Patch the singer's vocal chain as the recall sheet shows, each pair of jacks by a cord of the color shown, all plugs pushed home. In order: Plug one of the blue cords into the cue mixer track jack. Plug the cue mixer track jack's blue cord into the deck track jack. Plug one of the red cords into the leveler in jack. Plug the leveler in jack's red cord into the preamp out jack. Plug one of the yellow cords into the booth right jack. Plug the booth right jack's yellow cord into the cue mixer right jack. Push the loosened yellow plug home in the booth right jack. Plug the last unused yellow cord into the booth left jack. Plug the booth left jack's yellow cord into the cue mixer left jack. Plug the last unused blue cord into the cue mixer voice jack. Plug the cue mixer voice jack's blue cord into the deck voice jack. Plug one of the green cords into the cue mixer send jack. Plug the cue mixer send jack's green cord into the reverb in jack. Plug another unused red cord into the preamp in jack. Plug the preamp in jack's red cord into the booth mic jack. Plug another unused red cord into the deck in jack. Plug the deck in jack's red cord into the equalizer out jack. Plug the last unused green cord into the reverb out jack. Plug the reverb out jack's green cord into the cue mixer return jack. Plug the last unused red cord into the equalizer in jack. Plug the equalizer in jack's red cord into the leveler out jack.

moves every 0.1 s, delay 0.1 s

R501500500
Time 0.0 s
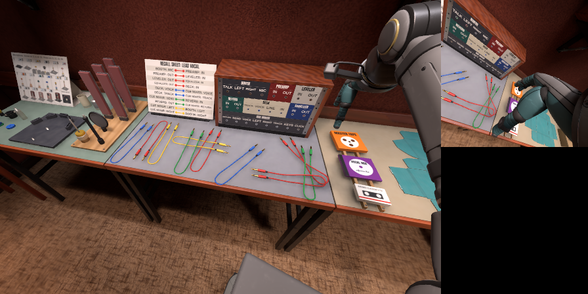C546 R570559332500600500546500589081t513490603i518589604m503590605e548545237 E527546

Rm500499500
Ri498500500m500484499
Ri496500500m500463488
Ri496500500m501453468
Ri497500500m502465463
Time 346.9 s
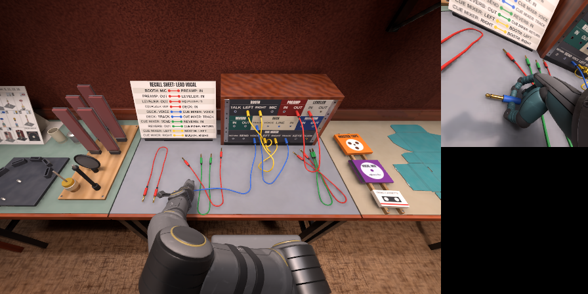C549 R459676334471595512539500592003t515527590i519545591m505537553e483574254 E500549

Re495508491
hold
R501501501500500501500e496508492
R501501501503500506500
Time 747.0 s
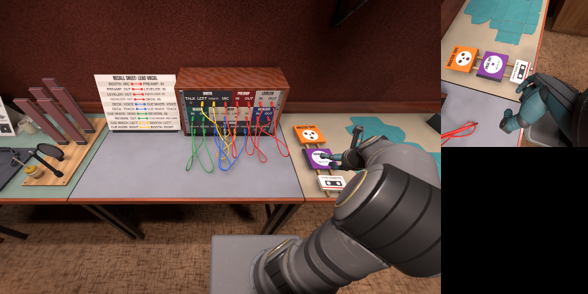C549 R593625339453565560575565488026t514513590i513566591m505537563e544545261 E500549

hold
hold
hold
hold
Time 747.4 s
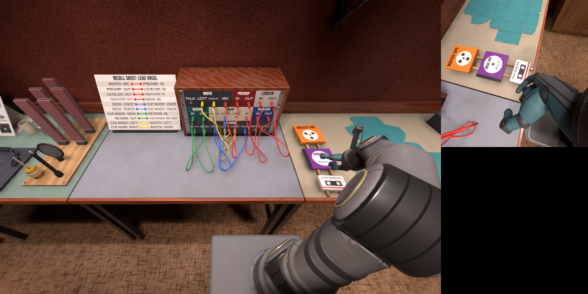C549 R593625339453565560575565488026t514513590i513566591m505537563e544545261 E500549

hold
hold
hold
hold
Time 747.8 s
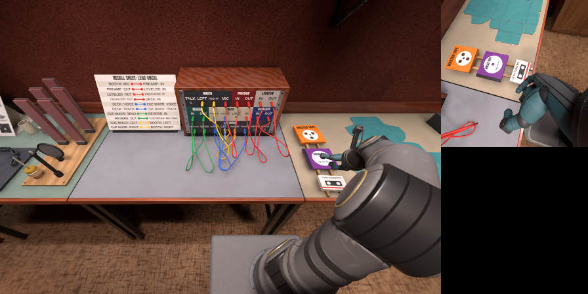C549 R593625339453565560575565488026t514513590i513566591m505537563e544545261 E500549

done
